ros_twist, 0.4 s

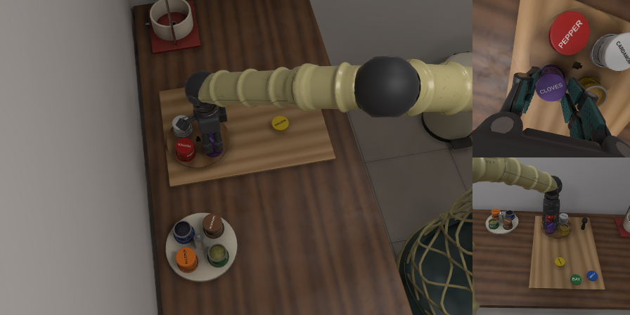R 771 -557 78, -1 0 -100, -25 -97 0, 48. Base. Camera 974 215 1341, -16 -47 -87, -91 41 -5

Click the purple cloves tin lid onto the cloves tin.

twist: {linear: {x: 0.000, y: 0.002, z: -0.021}, angular: {x: 0.00, y: 0.00, z: 0.00}}
gripper: {position: 0.035}
cmd_vel: {linear: {x: 0.000, y: 0.000}, angular: {z: 0.000}}
